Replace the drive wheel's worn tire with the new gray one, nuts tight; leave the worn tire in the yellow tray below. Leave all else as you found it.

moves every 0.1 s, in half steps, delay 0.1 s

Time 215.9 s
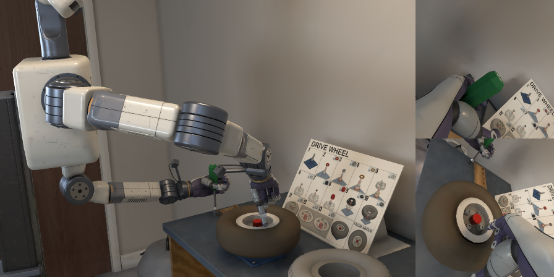C513 R529636589516598490509508599071t515488623i515604624m506544575r490540566l479539559e490551503 L508643688593501464464496407039t515493624i521439607m505438611r489444604l477450590e383626647

Li500496505m500485506r499485506l500498504
Lt500504500i500490510m500480510r499480511l500493510
Lt500516500i500468515m500476508r499466512l498469515
Lt500517499i500465510m500476505r500467508l496454508
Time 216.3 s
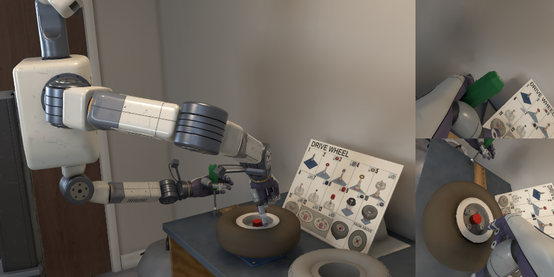C513 R529636589516598490509508599071t515488623i515604624m506544575r490540566l479539559e490551503 L508643688593501464464496407059t515495625i521428618m504415623r488421617l477442600e383626647

Lt500512498l495461498
Lt500506498m500492500r500492499l497481494
Lt500503499i500497499l499493496
Li500497500
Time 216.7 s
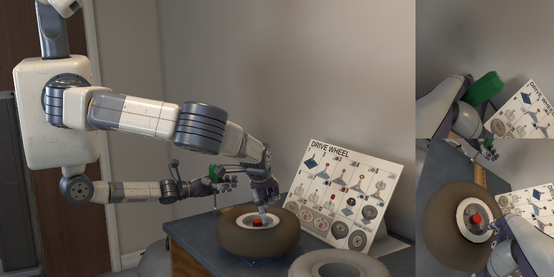C513 R529636589516598490509508599071t515488623i515604624m506544575r490540566l479539559e490551503 L508643688593501464464496407096t515511623i521397625m504395625r488393622l472399604e383626647

Lm500499500
Li500499500
hold
Rt500508501i500495501
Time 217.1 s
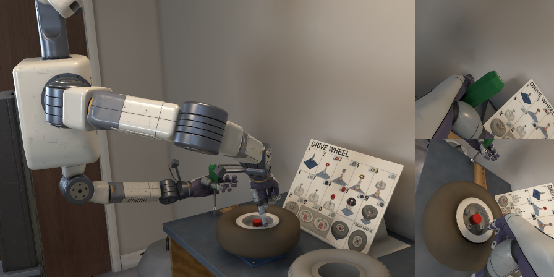C513 R529636589516598490509508599071t515488623i515604624m506544575r490540566l479539559e490551503 L508643688593501464464496407096t515512623i521395625m504394625r488393621l473398603e383626647

L500502502
Rt500505501i500498500
Rt500512502i500493501m501500498r500500498l500500499 L499502504500500502500
Rt500501501i500503499m501500500r499500500l500500501 L498502508
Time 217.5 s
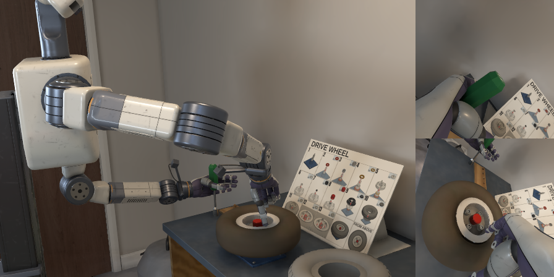C513 R529636589516598490509508599059t515495624i515595627m506544575r490540566l479539559e490551503 L508644688593501464464496407096t515512623i521394624m504394625r488393621l473398603e383626647

Rt500509501i500499500m500500499r500500499l500500499 L494504509499500504500
Rt500515501i500492501m500500497r500500497l500500497 L487504509
Rt501526500i501480501l501500497 L476502512
Rt501519499i501485500m500500497r500500497l501501497 L465500516500500502500
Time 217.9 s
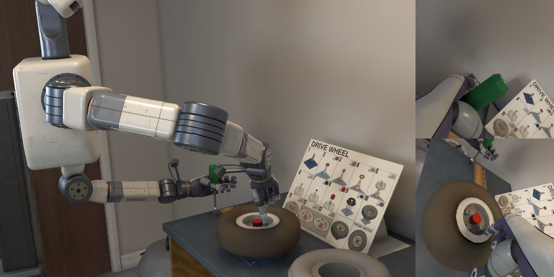C513 R529636589516598490509508599039t515510626i516584629m506544572r490540564l478539557e490551503 L506644690593503464464495407096t515512623i521394624m504394625r488393621l473398603e380626650

Rt499481498i499519496m500500503r500500502l500500502 L452500519
Rt499473499r500500502l500499504 L441498522
L429496527502502500500
Rr500500502 L431492528506504501500e431484534
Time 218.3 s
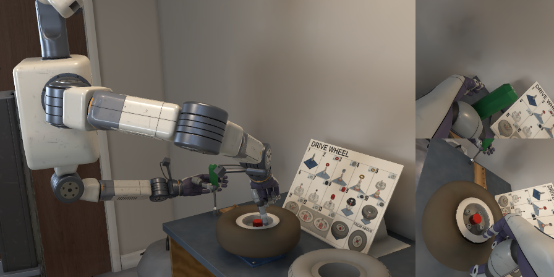C513 R529636589516598490509508599053t515499625i515591628m506543574r490540565l479539559e490551503 L496644694593504464465494407096t515512623i521394624m504394625r488393621l473398603e370624653

L444486525511508507500
L467478516519512515500
L497466505529520522500
L520458495539524526500
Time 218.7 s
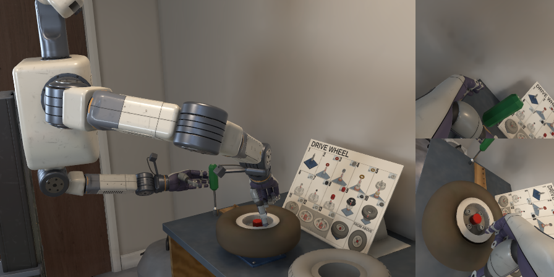C513 R529636589516598490509508599059t515495625i515594627m506544574r490540566l479539560e490551503 L486641698590514459459501409096t515512623i521394624m504394625r488393621l473398603e357618671

L534454490540526529500
L538456487540528531500e538388698
L543454486543530532500
L545454485547530535500e593362654
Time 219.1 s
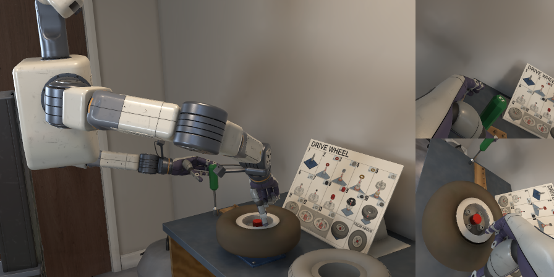C513 R529636589516598490509509599059t515495625i515594627m506544574r490540566l479539560e490551503 L492633695576543451441514421096t515512623i521394624m504394625r488393621l473398603e363597709

L545452487547530535500e598368618
L540456488545528534500e590396577
L541456486545528534500e583428546
L544454482547530535500e585458524
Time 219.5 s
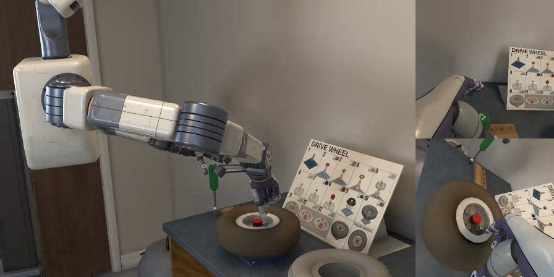C513 R529636589516598490509509599059t515495625i515594627m506544574r490540566l479539560e490551503 L500625693553574458423521440096t515512623i521394624m504394625r488393621l473398603e382576727

L549450478549534535500e593474509
L550450474548534537500
L547456469545536534500
L542466457542542529500
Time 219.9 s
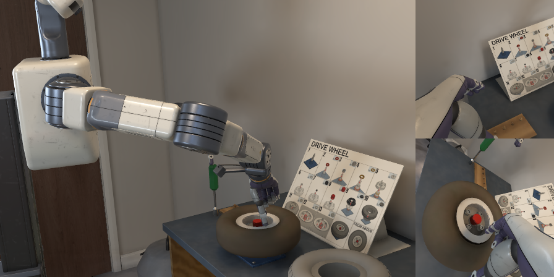C513 R529635589516598490509509599059t515495625i515594627m506544574r490540566l479539560e490551503 L508617689524594477408515465096t515512623i521394624m504394625r488393621l473398603e401572727

L532482440536548522500
L522498423527554515500
L514514406518560511500
L508524395513564507500
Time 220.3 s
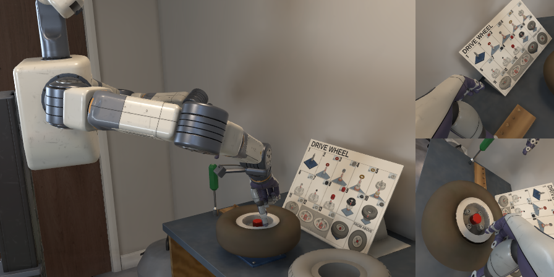C513 R529636589516598490509509599059t515495625i515594627m506544574r490540566l479539560e490551503 L514615677505600495400505502096t515512623i521394624m504394625r488393621l473398603e417572723

L506530390509566506500
L504530389507568506500
L504530387507568506500e565506457
L503530385507568506500
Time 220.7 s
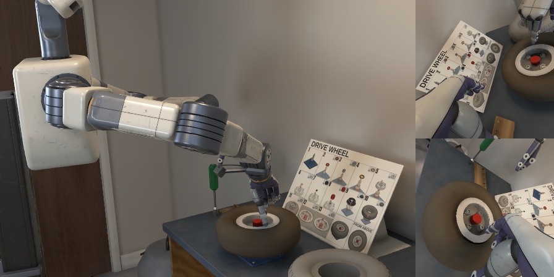C513 R529636589516598490509509599059t515495625i515594627m506544574r490540566l479539560e490551503 L514620655499600500412499547096t515512623i521394624m504394625r488393621l473398603e430574715

L503534391507564506500
L502538403507558506500
L501542422505548503500
L499542446504534501500
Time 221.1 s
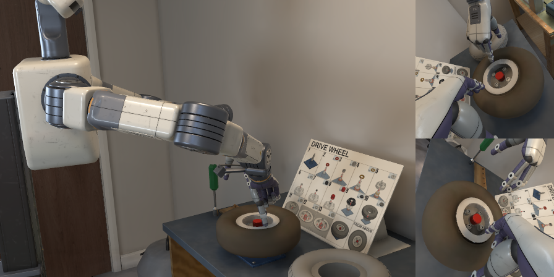C513 R529636589516598490509509599059t515495625i515594627m506544574r490540566l479539560e490551503 L515628634496600506440492579096t515512623i521394624m504394625r488393621l473398603e442577702

L500538469502520500500
L499530487
L500520498
L500510500
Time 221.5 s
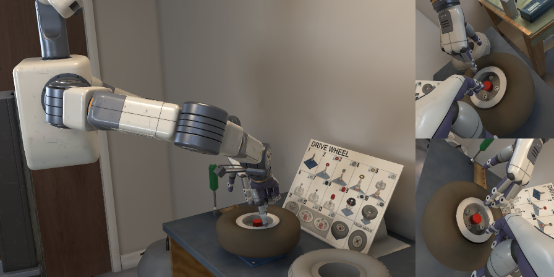C513 R529636589516598490509509599059t515495625i515594627m506544574r490540566l479539560e490551503 L515635628496600508450491586096t515512623i521394624m504394625r488393621l473398603e444579698

hold
hold
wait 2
Lr500505501l499498499
Li501500500m501500500r500528499l501513505
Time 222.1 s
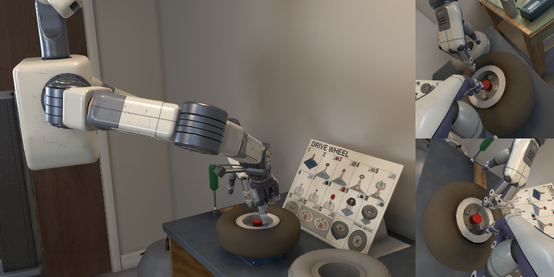C513 R529636589516598490509508599059t515495625i515594627m506544574r490540566l479539560e490551503 L515635628496600508450491586096t515512623i521394624m504394625r488394622l472398603e444580698

Li502500500r501560478l504545501
Lm502500500r502558452l507562476
Lr503532449l505545453
Lr501507468l502515461
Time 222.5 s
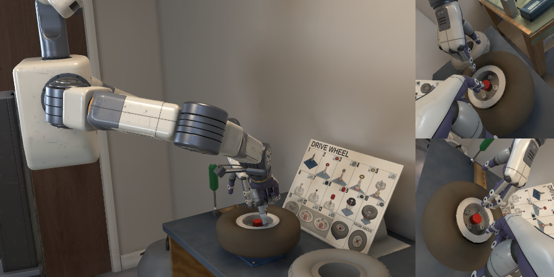C513 R529636589516598490509508599059t515495625i515595627m506544574r490540566l479539560e490551503 L515635628496600508450491586096t515512623i523395624m506394625r490460578l479462581e444580698

Ll500500482
Lr500500498l500498495
Lr500500499
Ll501500498
hold
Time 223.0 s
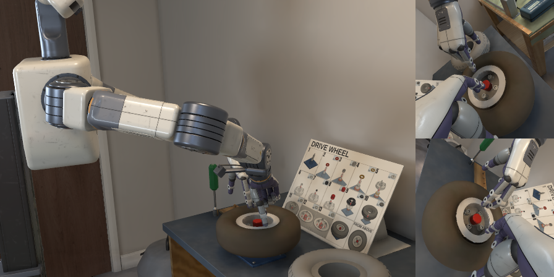C513 R529636589516598490509509599059t515495625i515595627m506544574r490540566l479539560e490551503 L515635628496600508450491586096t515512623i523394624m506394625r490460566l479461560e444580698

Ll501500499
Ll500500499
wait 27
R500506500 L500506500t500496501i500503501m500502500
R500512500 L500512500t500492501i500507501m500505500
R498516501 L500518498m500505500
R498518501500502500500 L500520498500500502500m500505500
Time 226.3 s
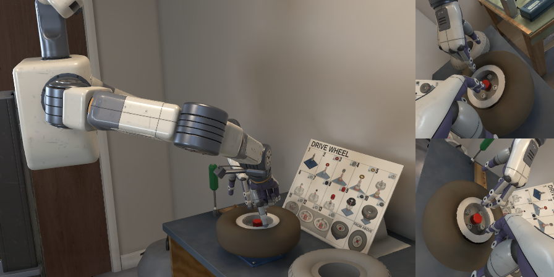C513 R529637589516598490509508599060t515495625i515595627m506544574r490540566l479539560e490552503 L515637628496600508450491586093t515506624i523400626m506397625r490460566l478461560e444580698

R498522500 L500520500t500496501i500501500m500502500
R500522500 L500522500t500500501m500502500
R500522502 L500522500t500501500
R500522502 L498524500i501500500
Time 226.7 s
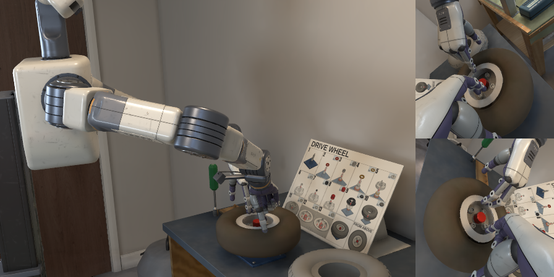C513 R529641589516598490510508599060t515495625i515595627m506544574r490540566l479539560e490554504 L515641628495600508450491586087t515504625i523402625m506401625r490460566l478461560e444582696

R498526500 L500526500498500500500m500501500
R500528500 L500528500
R500528500 L500528500
R500526498 L498526500
